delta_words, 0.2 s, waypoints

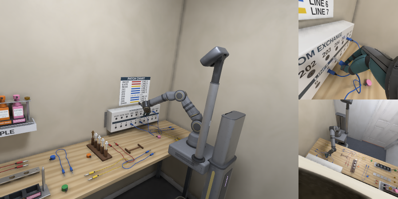R 27 586 1544, -35 85 39, 74 -1 67, 3, tips 16 28 104, 13 50 106, 6 38 53. Base. Camera 777, 3 26 96, 99 -11 0

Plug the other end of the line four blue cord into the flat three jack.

R right 0 tipaway 0 close 3t499507498i501492498 B500500500
